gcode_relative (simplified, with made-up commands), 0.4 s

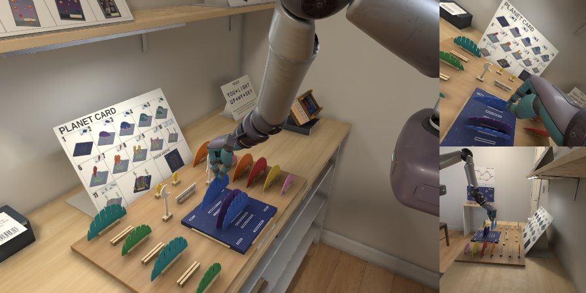R 541 55 161, 8 0 -100, 99 -12 8, 0, tips 15 39 125, 17 51 125, 7 45 65, -10 42 57, -22 41 52. Base. Camera 151 656 632, 48 -74 -48, -84 -55 1

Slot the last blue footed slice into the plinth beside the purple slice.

G91 G1 X-7.5 Y-7.8 Z-23.3 A-0.3 B0.3 C0.1 S0.0
